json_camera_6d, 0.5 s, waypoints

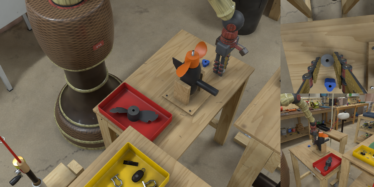R 365 -114 1460, 4 59 81, -70 60 -40, 34. Camera 1162, -4 -59 -81
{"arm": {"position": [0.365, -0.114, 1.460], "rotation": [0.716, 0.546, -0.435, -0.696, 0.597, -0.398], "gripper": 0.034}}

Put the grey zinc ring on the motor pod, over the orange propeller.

{"arm": {"position": [0.338, -0.220, 1.289], "rotation": [0.633, 0.275, -0.723, -0.739, 0.491, -0.461], "gripper": 0.000}}
